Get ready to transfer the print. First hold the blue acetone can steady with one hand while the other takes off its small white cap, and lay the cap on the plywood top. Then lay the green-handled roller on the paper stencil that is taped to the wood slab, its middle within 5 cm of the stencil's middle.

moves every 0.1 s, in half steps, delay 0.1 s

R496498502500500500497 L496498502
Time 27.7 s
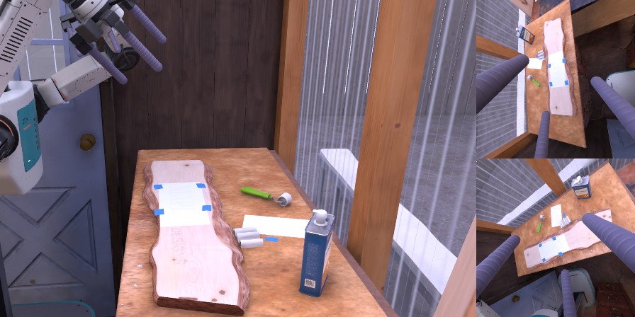C521 R459535474561573531546499411116e369571443 L408541574545573449411537474116e394558679

R502504502498500498500
R508514503494498499490
R523534503488498497500
R539556506481496496490
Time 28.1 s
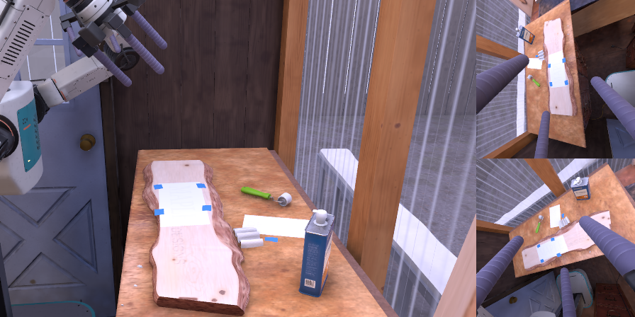C521 R462540474562574528547494412105e370573442 L407540574545573449411537474116e393558679

R549574505475494495500
R555582504473494495489
R557586506471494493500
R557586506471494493490
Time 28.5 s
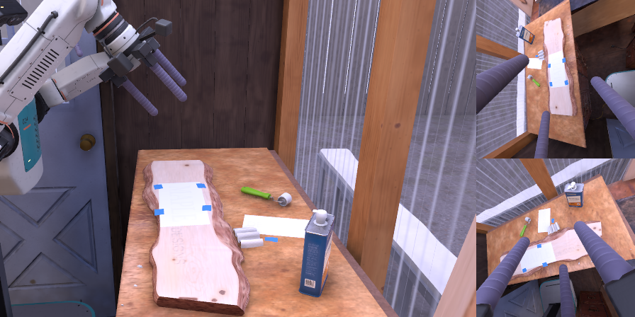C521 R475558475563576515550475417085e370579440 L408540574545573449411537474116e393558679

R557584506471494493500
R559584505471494493489
R559586505471494493500
R559586505471494491490
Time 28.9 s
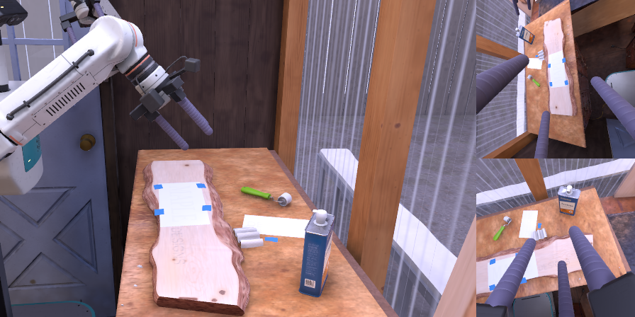C521 R489578476566575501552455428065e372583440 L408540574545573449411537474116e393558679

R557584506471494491500
R557584506471494493490
R559582505471494493500
R561582505471494491489
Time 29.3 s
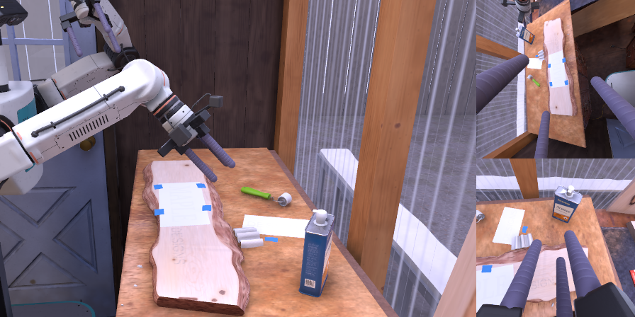C521 R502597477570570489553438442046e375586441 L408540574545573449411537474116e393558679

R559582505471494491500e532516513
R559584505471494493490
R559582505471494493500
R559580505471494491491
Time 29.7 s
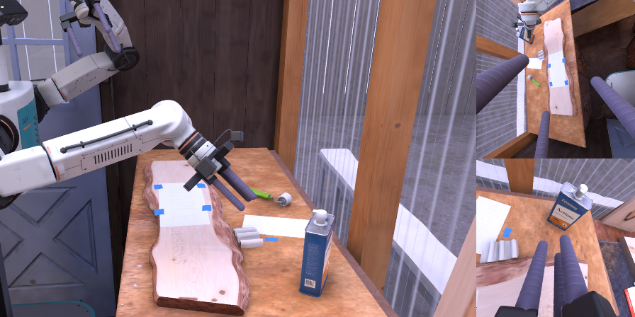C521 R516616478574563478552425460026e383588445 L408540574545573449411537474116e394558679

R557578506473494491500
R553570506473494493497
R541554505479496494500
R525532503487496495500
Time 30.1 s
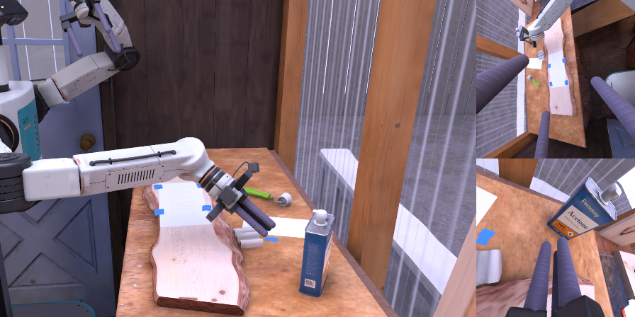C521 R528633479578555470550417477014e392590450 L408541574545573449411537474116e393558679

R510514501494498497500
R502500500
hold
R498496502
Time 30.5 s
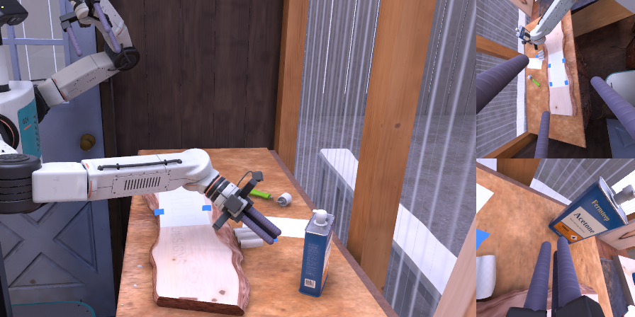C521 R529635479579553469549415480014e393591451 L407540574545573449411537474116e393558679

hold
hold
hold
R496494502
hold
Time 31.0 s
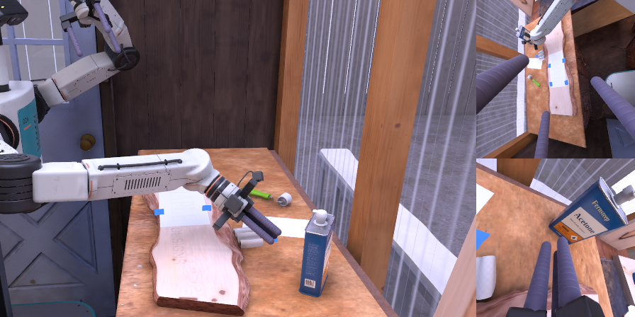C521 R529635479579553469549415480014e393591451 L408540574545573449411537474116e393558679

R496494502
hold
hold
R506504497498500500500
R517514492
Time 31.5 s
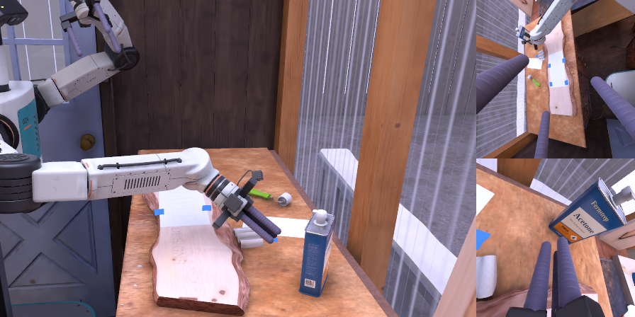C521 R529634479579553469549415480014e394591452 L408540574545573449411537474116e394558679

R535532488500502500500e531518523
R550544482500504500500
R554542480
R550528480
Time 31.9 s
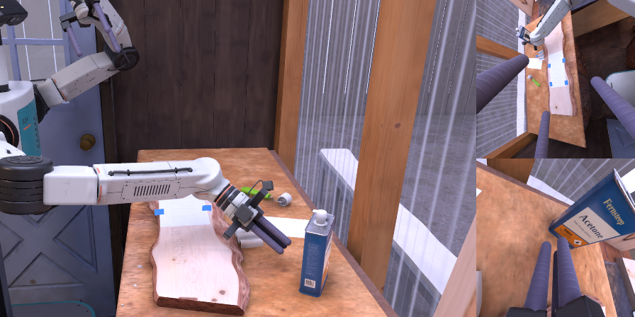C521 R539643476578554467550416479014e401594458 L408541574545573449411537474116e393558679

R539512486
R529498491500500498500
R526494495 L496498502
R524496495
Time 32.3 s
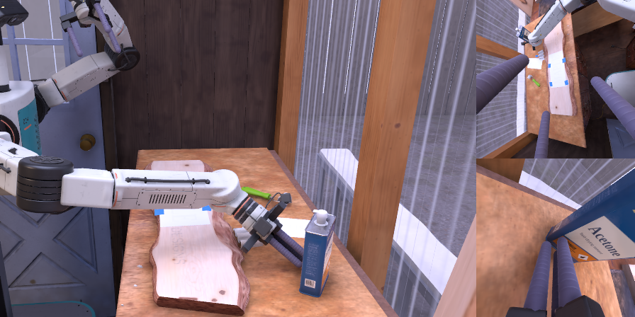C521 R547646472578553467549415479014e406595463 L407540574545573449411537474116e393558679

R524496495
R523496491
R523496489
R521496488
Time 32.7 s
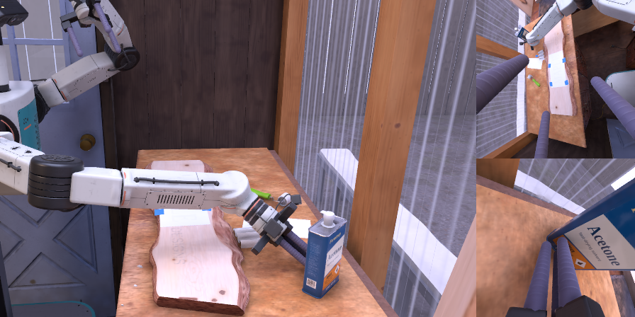C521 R553646471578553467549415479014e410596467 L408541574545573449411537474116e393558679

R521496488
R519496486
R513492490
R502484496500500498506
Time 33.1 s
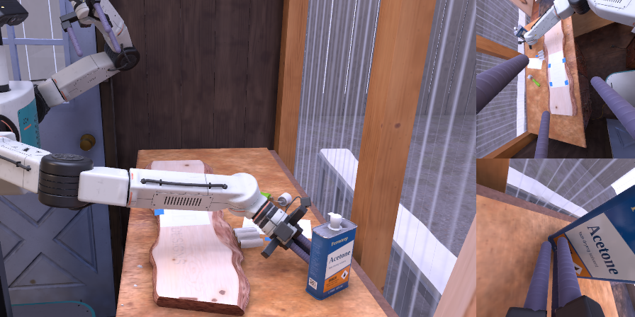C521 R558646467578553467549415479014e413597471 L408541574545573449411537474116e393558679

R475466509
R446448520498500500512
R429436528
R425434529502498500518e452478451
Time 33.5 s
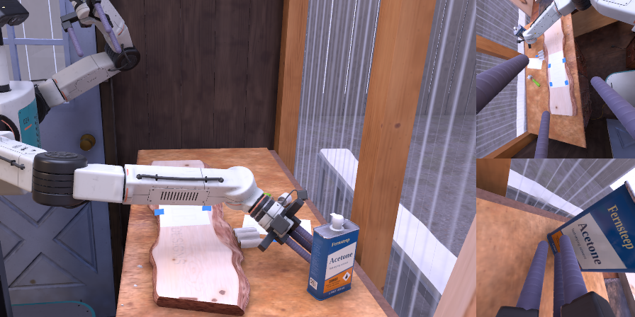C521 R551638470578553467549415480027e406591463 L408541574545573449411537475116e393558679

R430442508509492495500e439498441
R441454481517486492520e426508436
R457468459523480489500
R470476451525476487520
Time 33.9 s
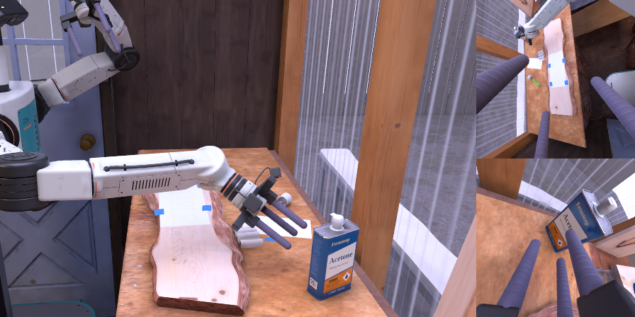C521 R538627469583551477546415476062e390592449 L408541574545573449411537474116e394558679

R476482452523478487500
R479482458521480488500
R482484462519482488517
R484484468515484490500e474518485
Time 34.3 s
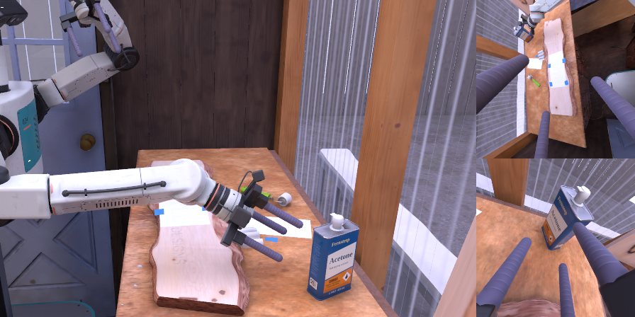C521 R533623458589545499543415469085e378596442 L408540574545573449411537474116e393558679

R485486472513488492500
R485490474511488493500
R485486476511488491514
R485488476511488493500
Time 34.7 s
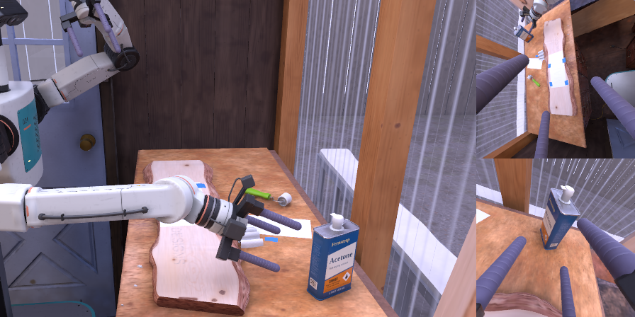C521 R531621452591539512541416465102e373598439 L408541574545573449411537474116e393558679

R485488476513488492500
R485486478513488492505e494516497 Le502502500
R486488479509490493500
R488490483507492495500
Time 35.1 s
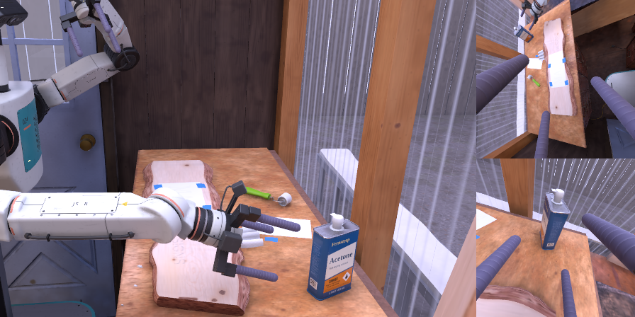C521 R528619446592533522540417461116e371600438 L408540574545573449411537474116e393558679

hold
hold
hold
hold
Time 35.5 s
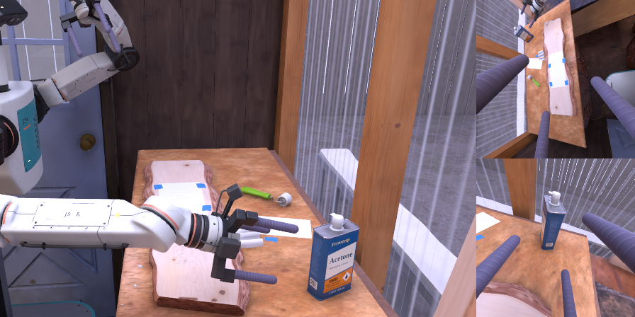C521 R527619444591531526539418460116e371601438 L408541574545573449411537474116e393558679

R509502505
R523508509
R548520517
R569530522
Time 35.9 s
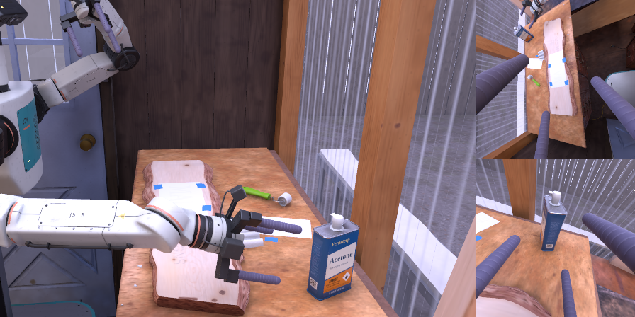C521 R531620445591531526540418460116e377602441 L408540574545573449411537474116e393558679

R581532525502500498500
R583530525
R575526524
R563518521
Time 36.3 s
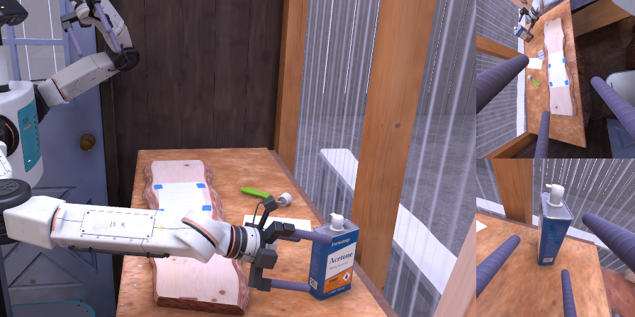C521 R550628450591530527540418459116e396606454 L408541574545573449411537474116e393558679

R552514516
R540510514
R529506511
R513500505
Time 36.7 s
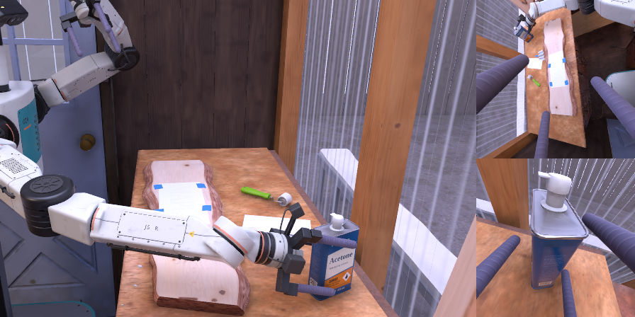C521 R561632454591530527539418459116e409608467 L408541574545573449411537474116e393558679

R500496504
hold
R494496503498500500460
R494496503498500500460
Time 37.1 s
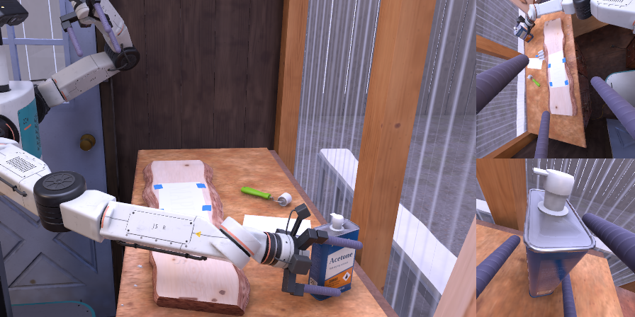C521 R562632454592530526539418459116e410608468 L408540574545573449411537474116e393558679

R496496502500500500460
R496496502500500500460
R494496505500500500461
hold
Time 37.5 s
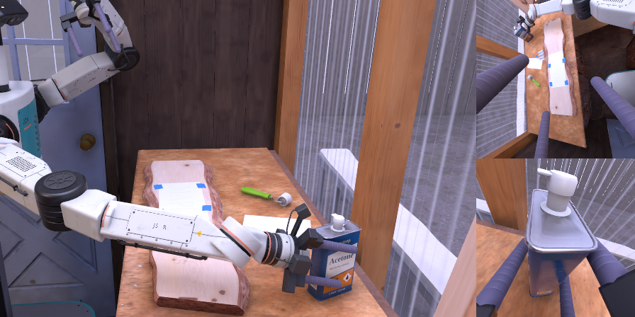C521 R562632454591531526539418460073e410608468 L408541574545573449411537474116e393558679

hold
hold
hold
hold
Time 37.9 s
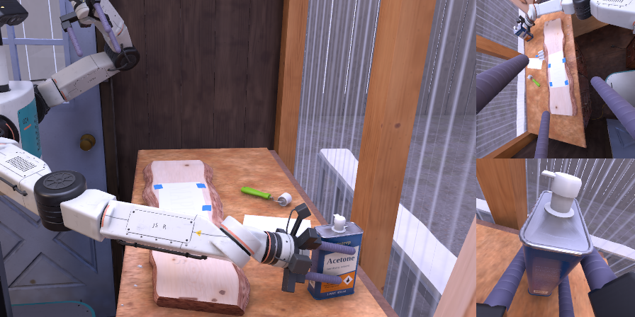C521 R562632454591531526540418459067e410608468 L408541574545573449411537474116e393558679

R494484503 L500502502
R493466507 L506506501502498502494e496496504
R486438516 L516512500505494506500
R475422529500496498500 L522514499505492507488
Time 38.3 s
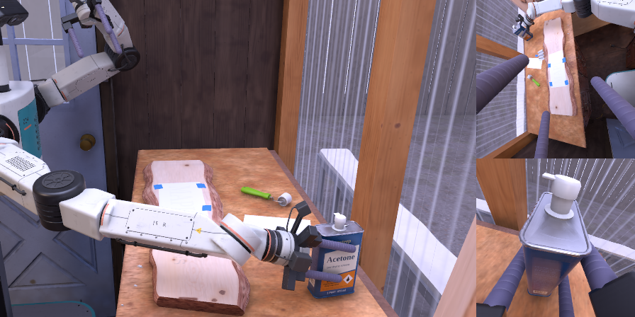C521 R562628454591531526540418459068e407605465 L410542574545575451411536474111e393557679

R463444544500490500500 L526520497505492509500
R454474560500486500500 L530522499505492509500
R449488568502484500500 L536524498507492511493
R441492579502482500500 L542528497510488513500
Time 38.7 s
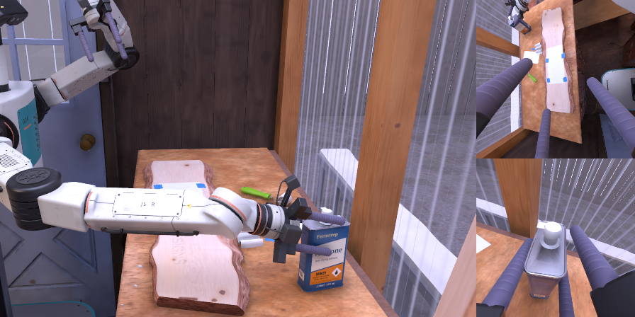C521 R554619464590531532542417463069e397602454 L416547573541580456410530470098e394557677

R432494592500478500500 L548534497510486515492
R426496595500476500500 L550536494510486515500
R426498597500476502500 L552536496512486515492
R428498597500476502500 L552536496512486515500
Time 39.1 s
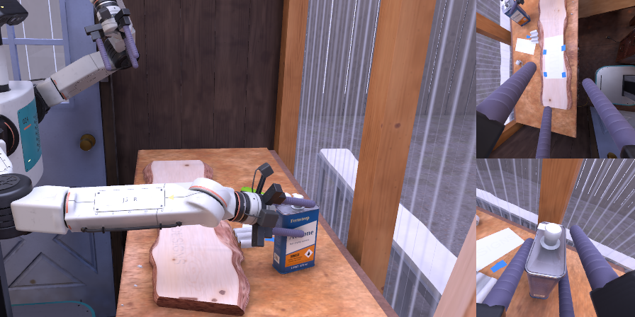C521 R540619483584530545547417469065e386602446 L428555572535588467410522463083e395555671

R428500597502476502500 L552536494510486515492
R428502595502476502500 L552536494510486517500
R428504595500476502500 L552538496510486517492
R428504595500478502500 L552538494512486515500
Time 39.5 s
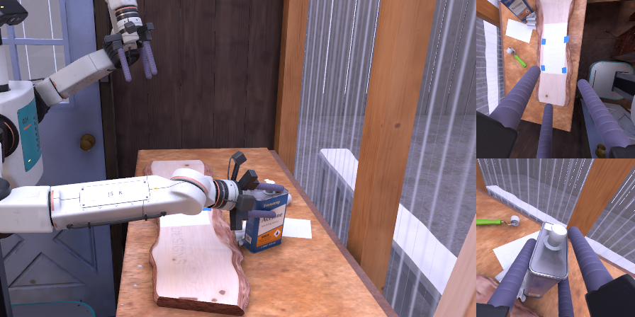C521 R524618504575530558551417478062e380602442 L440563570525594478412513455068e397554663

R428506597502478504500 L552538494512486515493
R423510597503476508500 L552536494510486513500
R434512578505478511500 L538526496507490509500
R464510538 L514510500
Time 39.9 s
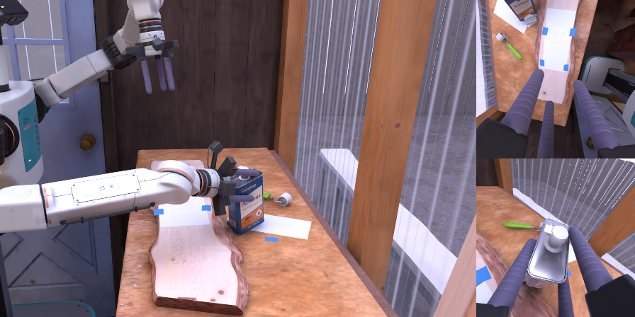C521 R510618523566529569551415486060e376602441 L452572568516598488416507447058e398553652

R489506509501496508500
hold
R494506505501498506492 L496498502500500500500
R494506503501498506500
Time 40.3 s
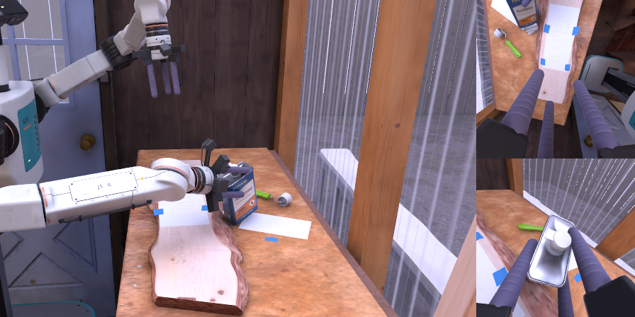C521 R508618525565529571553416486060e376602440 L453573569515598489416507446058e398553652

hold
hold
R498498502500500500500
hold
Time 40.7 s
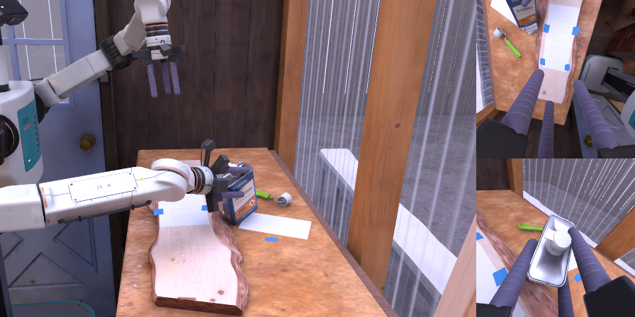C521 R508618525565528571552416486060e376602440 L453573568515598489416507446058e398553652

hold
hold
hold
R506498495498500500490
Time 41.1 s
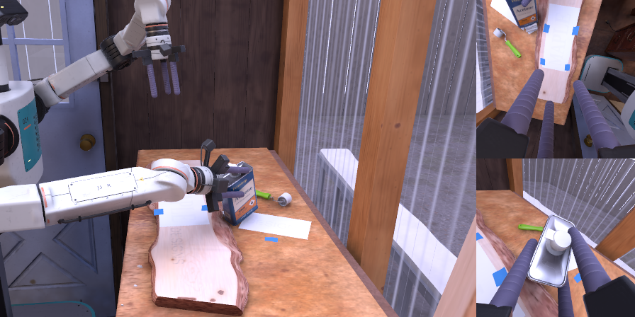C521 R508618525565528571552416486059e376602440 L453573568515598489416507446058e398553652

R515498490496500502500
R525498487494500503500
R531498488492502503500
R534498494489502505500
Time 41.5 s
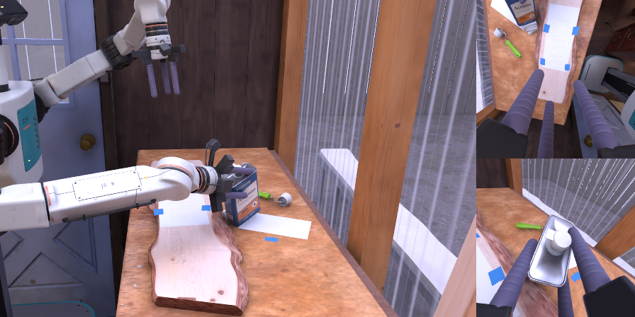C521 R512618523564532570554417488059e380601443 L453572568515598489416507446058e398553652

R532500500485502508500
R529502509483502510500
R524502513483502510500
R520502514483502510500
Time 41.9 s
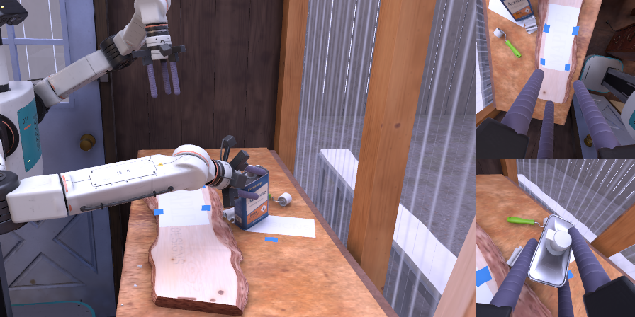C521 R519619524561546565561421498059e389597448 L453573568515598489416507446058e398553652

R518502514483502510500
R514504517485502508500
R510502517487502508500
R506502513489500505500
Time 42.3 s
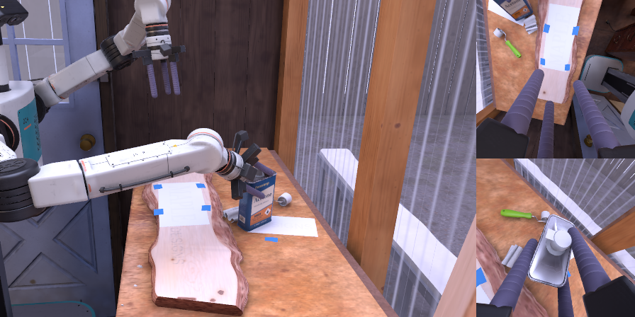C521 R523621526558558557567426507059e396593453 L453573568515598489416507446058e398553652

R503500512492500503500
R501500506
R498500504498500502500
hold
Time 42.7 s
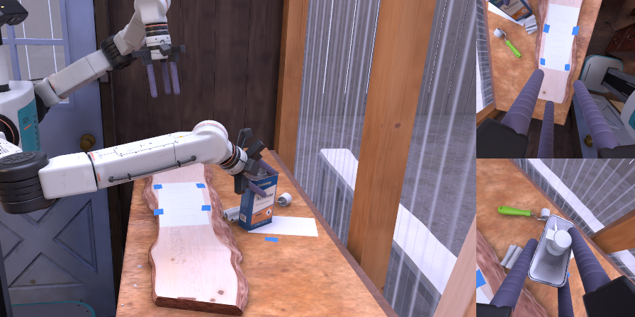C521 R524621528557562554569428510059e398591455 L453572568515598489416507446058e398553652

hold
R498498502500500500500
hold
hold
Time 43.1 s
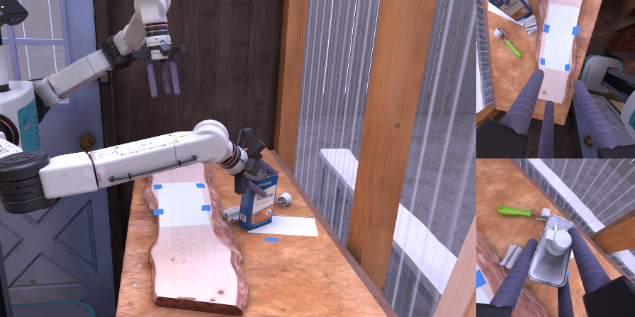C521 R524621528556562554569428510059e398591455 L453573568515598489416507446058e398553652

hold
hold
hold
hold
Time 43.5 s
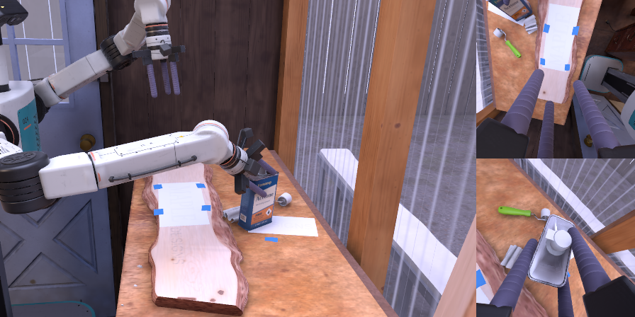C521 R524621528556562555569428510059e398591455 L453573568515598489416507446058e398553652

hold
R498498502500500500540
R498498502500500500540
R496496502500500500540
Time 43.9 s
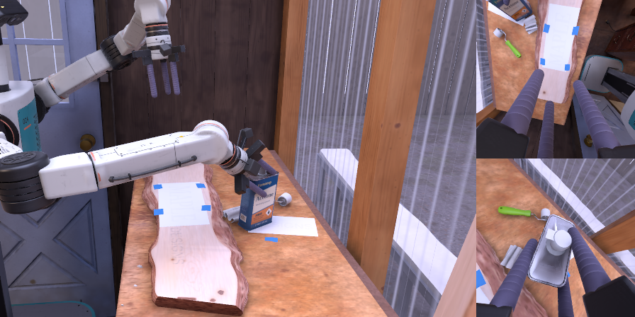C521 R524621528556562555569428510065e398592455 L453573568515598489416507446058e398553652

R496496502500500500530
hold
hold
hold
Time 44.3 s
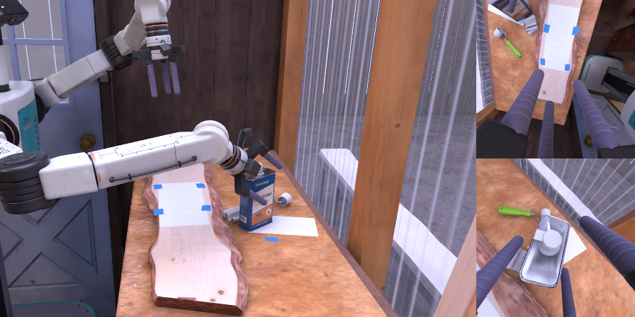C521 R524621528556562555569428510106e398592455 L453572568515598489416507446058e398553652

R498500502
R498504502504502498500
R498512504509504493500
R498520504515506490500
